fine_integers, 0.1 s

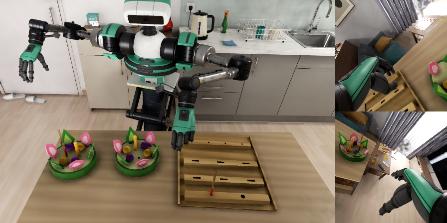R 392 -438 1092, 0 0 -100, 100 0 0, 96, tips 15 -12 123, 21 106 124, 4 106 125, -13 107 122, -28 104 102. L 585 288 1029, 1 0 -100, -99 -10 -1, 24, tips 15 -27 124, 24 -66 125, 6 -67 125, -10 -40 66, -21 -40 59. Base. Camera 1191 392 1630, -78 -19 -60, -26 96 3
39210,-43809,109213,-22187,-22186,-12,9600,1495,-1204,12306,2111,10565,12424,395,10633,12532,-1254,10668,12163,-2814,10436,10223,58511,28773,102926,-23255,20970,-75,2414,1532,-2709,12427,2364,-6585,12500,580,-6661,12510,-968,-4006,6590,-2091,-3958,5928,0,0,0

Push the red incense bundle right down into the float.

39235,-43804,109237,-22183,-22184,-5,9600,1492,-1200,12307,2112,10562,12425,393,10631,12533,-1256,10666,12164,-2815,10434,10224,60724,34571,102944,-23236,20977,-74,2422,1541,-2694,12428,2361,-6591,12498,581,-6692,12514,-973,-4000,6566,-2107,-3962,5907,1,2,-1
